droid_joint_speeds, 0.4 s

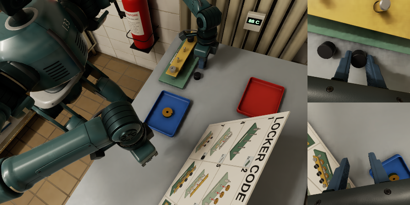R joints 112 36 -104 93 -73 89 -12, 487 -165 126, 0 0 -100, -91 41 0, 38. L joints 102 48 -109 88 99 -81 36, 512 279 26, -1 0 -100, 4 100 0, 27. Torso joints 268. Base. Camera 650 -254 655, -33 39 -86, 89 44 -14

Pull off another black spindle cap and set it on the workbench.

[0.00, 0.00, 0.00, 0.00, 0.00, 0.00, 0.00, 0.66, -0.04, 0.00, 0.00, 0.00, -0.02, 0.03, 0.00, 1.00, 0.000, 0.000, 0.000, 0.000]
